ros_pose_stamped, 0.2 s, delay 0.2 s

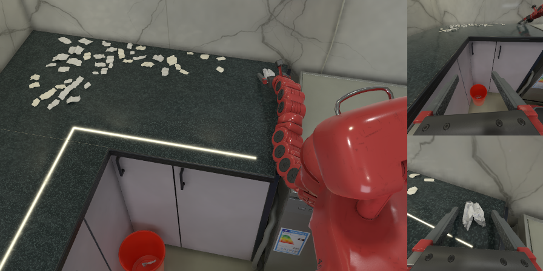R 279 -878 877, 29 -82 -49, -94 -34 0, 80. L 671 88 904, 19 -91 -37, -97 -22 4, 80. Camera 304 393 2036, 12 -61 -79, -98 -20 0
right_pose: {position: {x: 0.2786, y: -0.8776, z: 0.8771}, orientation: {x: 0.706, y: -0.497, z: 0.413, w: 0.290}}
right_gripper: {position: 0.0800}
left_pose: {position: {x: 0.6712, y: 0.0885, z: 0.9038}, orientation: {x: 0.655, y: -0.508, z: 0.426, w: 0.362}}
left_gripper: {position: 0.0800}

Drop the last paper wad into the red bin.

right_pose: {position: {x: 0.2798, y: -0.8772, z: 0.8767}, orientation: {x: 0.707, y: -0.497, z: 0.412, w: 0.289}}
right_gripper: {position: 0.0393}
left_pose: {position: {x: 0.6712, y: 0.0888, z: 0.9038}, orientation: {x: 0.655, y: -0.508, z: 0.427, w: 0.361}}
